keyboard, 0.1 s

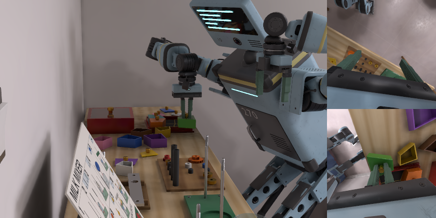R 94 448 1910, 0 100 1, -99 0 -13, 15. L 327 278 1462, 0 100 0, 44 0 -90, 110. Base. Camera 537, 0 22 98, 100 -1 0

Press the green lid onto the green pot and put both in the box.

R> a6 r10 w9 e9 x15
